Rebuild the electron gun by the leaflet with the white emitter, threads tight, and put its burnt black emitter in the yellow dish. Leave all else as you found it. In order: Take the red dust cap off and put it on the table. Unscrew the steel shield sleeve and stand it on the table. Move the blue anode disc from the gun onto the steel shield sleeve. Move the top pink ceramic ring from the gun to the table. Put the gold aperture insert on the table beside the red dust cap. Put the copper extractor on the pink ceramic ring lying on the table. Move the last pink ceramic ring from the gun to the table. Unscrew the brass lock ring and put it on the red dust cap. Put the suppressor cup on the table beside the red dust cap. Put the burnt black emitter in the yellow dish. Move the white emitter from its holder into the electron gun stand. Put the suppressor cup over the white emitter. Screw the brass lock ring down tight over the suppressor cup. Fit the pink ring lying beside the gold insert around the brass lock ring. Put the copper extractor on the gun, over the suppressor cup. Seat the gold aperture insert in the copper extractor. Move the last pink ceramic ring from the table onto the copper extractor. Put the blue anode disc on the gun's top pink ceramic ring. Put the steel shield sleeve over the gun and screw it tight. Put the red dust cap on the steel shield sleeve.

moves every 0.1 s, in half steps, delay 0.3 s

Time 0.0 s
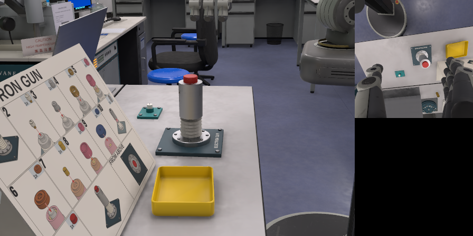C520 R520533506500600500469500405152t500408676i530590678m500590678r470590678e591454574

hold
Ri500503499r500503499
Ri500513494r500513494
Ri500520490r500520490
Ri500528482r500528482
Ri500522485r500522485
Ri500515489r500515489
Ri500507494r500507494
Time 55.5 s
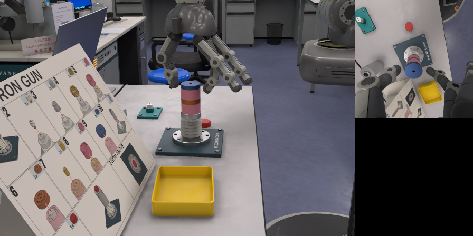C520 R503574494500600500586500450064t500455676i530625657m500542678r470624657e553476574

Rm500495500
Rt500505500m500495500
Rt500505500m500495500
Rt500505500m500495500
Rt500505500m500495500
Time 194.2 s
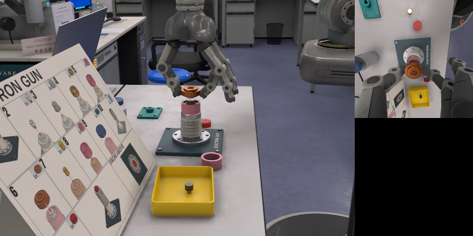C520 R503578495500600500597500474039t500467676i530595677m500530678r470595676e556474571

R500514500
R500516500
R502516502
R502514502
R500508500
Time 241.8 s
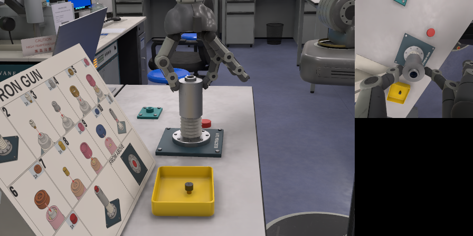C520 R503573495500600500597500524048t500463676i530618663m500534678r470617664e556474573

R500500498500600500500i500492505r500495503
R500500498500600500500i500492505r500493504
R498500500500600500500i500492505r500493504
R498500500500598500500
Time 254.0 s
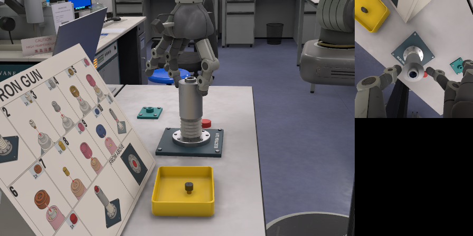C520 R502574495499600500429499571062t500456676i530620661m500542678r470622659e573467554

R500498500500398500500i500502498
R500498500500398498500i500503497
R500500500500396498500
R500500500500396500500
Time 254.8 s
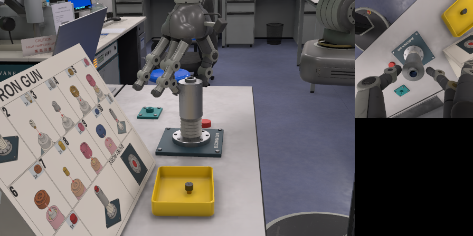C520 R502574495500600500433500426062t500456676i530622659m500542678r470624657e566469561

R502500500500400500500
R502500500500402500500
R502500502500402500500
R500500502500402500500
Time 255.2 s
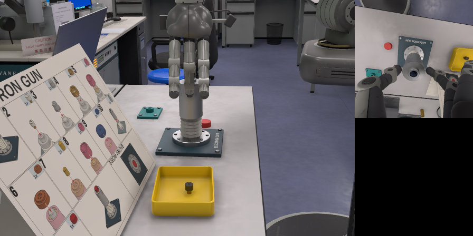C520 R503574494500600500506500400062t500456676i530622659m500542678r470624657e563470565

R500500500500402500500
R500498500500400500500
R500500502502400500500
R500500502502402500500
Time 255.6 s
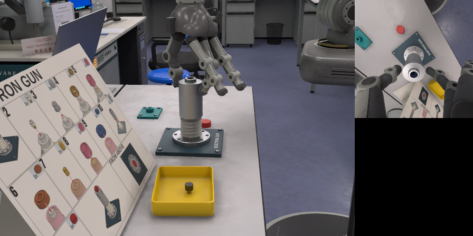C520 R503574495500600500574500432062t500456676i530622659m500542678r470624657e560471569

R500500500500414500500
R500500500500452500500
hold
hold
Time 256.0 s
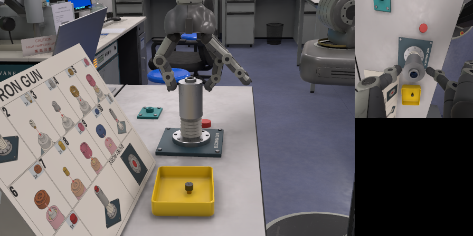C520 R503574495500600500600500503062t500456676i530622659m500542678r470624657e556473572

hold
Rt500505500i500503498m500495500
hold
Rt500505500m500495500
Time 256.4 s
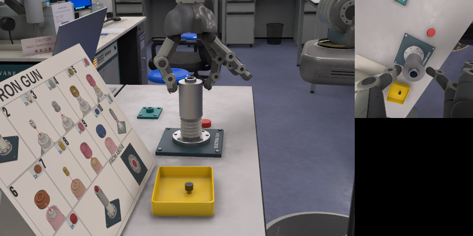C520 R503574494500600500597500525062t500456676i530622659m500542678r470624657e555474573

Rt500505500m500495500
Rt500505500m500495500
Rt500501500m500498500
Rt500512497i500496503m500481495r500496503
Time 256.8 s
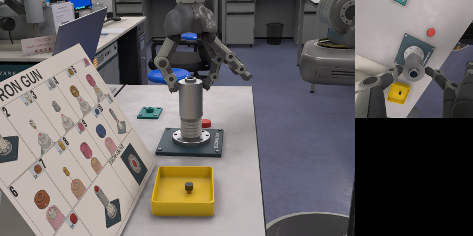C520 R503574495500600500597500524054t500460676i530624657m500538678r470624657e555474573

Rt500523493i500493506m500465487r500493506
R500500502500512500500t500530489i500492506m500456481r500492506
R500498500500550500500i500492506r500492506
R500498500500584500500t500530490i500492506m500456482r500492506
R500498500500598500500i500492505m500456481r500492505
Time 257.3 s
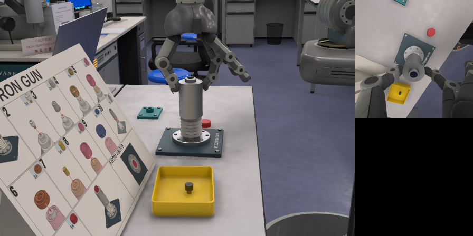C520 R503574495500600500597500523048t500463675i530620661m500534678r470620661e555474573

R500498500500600500500i500492505r500492505
R500498500500600500500i500492505r500492505
R500498500500602502500i500492505r500492505
R500498500500602502500i500492504r500492505
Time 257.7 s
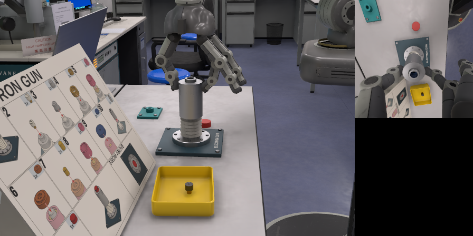C520 R503574495500600500592500460047t500464675i530610668m500534677r470610668e558473570

R500498500500602500500i500492504r500491504
R498498500500602500500i500493504r500493503
R498498500500602500500
R498498500500604500500
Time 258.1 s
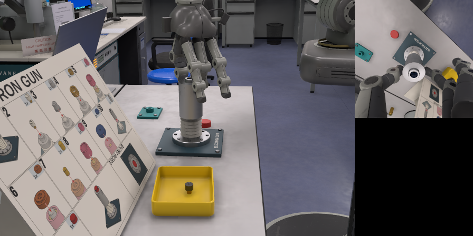C520 R503574495500600500536500407047t500464675i530601673m500534677r470601673e561470566

R498498500500604500500
R498498500500602502500
R498498500502602502500
R498498500500604500500
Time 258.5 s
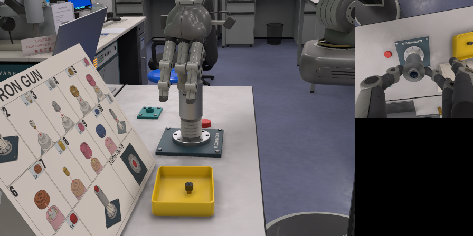C520 R503574495501600500458500409047t500464675i530595676m500534677r470595676e565469563

R498498502500604500500
R498498502500602500500
R498498502500602500500
R498498502500604500500
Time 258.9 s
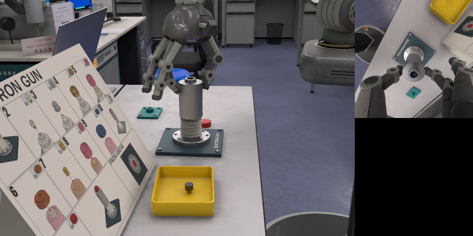C520 R503574495500600500406500467047t500464675i530595676m500534677r470595676e568468559

R498498502500604500500
R498498502500602500500
R498498502500600500500
R500498502500588500500
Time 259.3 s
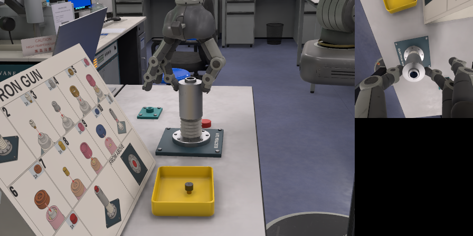C520 R503574495500600500411500545047t500464675i530595676m500534677r470595676e571467555

R500498502500572500500
R500498502500566500500e503502494
R500498502500566500500
R500498502500568500500
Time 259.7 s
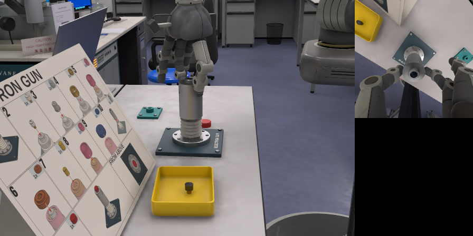C520 R503574495500600500460500592047t500464675i530595676m500534677r470595676e574467552

R500498502500564500500
R500498502500542500500
R495498503
hold
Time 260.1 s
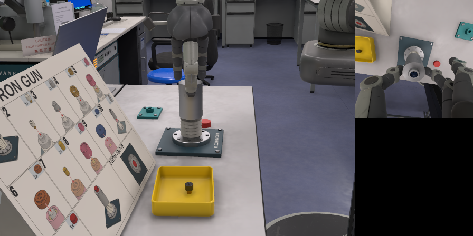C520 R503574495500600500506500600047t500464675i530595676m500534677r470595676e576467550

hold
Rt500515496m500476493
Rt500501500m500499500
Rt500499500m500501500
R493496503t500498500m500502500
R498484502t500497500m500503500
